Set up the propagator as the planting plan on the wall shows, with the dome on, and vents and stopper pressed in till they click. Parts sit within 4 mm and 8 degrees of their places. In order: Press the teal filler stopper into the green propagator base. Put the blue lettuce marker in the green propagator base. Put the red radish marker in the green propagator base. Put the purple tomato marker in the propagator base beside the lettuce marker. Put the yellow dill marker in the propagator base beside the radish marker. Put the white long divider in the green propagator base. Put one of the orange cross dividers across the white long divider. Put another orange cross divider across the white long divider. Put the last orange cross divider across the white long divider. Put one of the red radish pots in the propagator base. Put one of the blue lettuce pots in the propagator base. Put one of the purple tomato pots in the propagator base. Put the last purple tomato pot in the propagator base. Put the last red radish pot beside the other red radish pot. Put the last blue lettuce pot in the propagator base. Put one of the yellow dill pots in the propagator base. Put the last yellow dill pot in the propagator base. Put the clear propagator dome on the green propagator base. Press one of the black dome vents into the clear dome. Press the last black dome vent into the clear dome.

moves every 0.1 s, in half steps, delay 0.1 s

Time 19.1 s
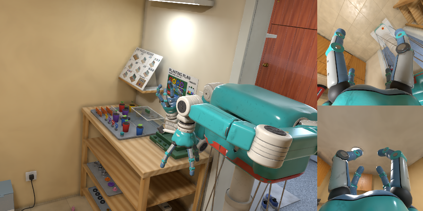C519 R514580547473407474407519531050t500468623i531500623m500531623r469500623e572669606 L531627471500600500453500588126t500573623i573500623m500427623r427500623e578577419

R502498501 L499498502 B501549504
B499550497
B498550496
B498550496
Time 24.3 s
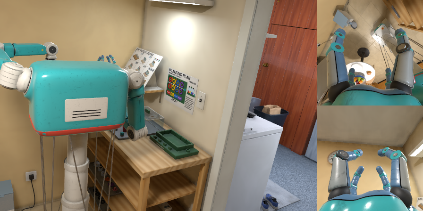C519 R426580679474407527529519594050t500468623i531500623m500531623r469500623e486669622 L350626661500600500587500549126t500573623i573500623m500427623r427500623e299577610

B559475520
L504496495 B558476521
B554477521
B547477521
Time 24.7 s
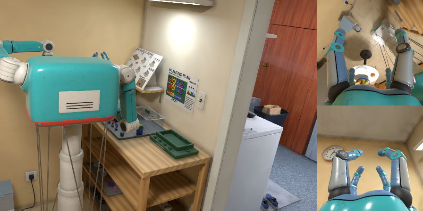C519 R413580701474407527530519593050t500468623i531500623m500531623r469500623e474669643 L338627683500600499587500549126t500573623i573500623m500427623r427500623e287577632

B535478522
B521478523
hold
hold
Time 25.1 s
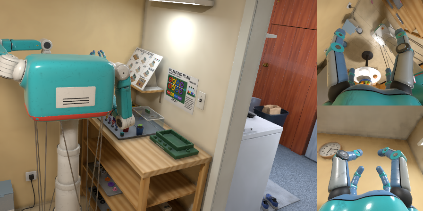C519 R407580712474408527530519594050t500468623i531500623m500531623r469500623e467669655 L331627694500600499587500549126t500573623i573500623m500427623r427500623e280577645

hold
hold
hold
hold
